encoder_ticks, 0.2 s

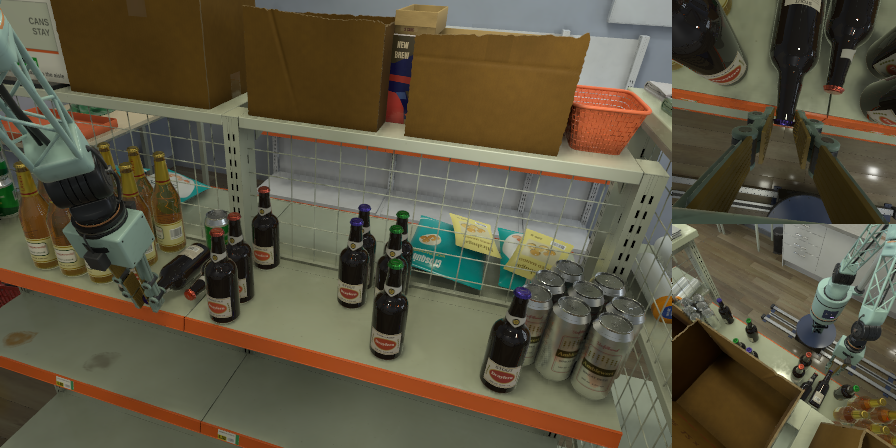R joints 6 23 121 -18 21 38, 721 -111 1021, 26 -14 -96, -47 -88 0, 29. Torso joints 91. Base. Camera -146 -315 1668, 85 -20 -49, -21 -98 4
2117,2309,3428,1838,2284,2485,29,91,0,0,2048

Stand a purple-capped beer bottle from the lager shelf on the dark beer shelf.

2114,2272,3415,1868,2330,2454,0,91,0,0,2048
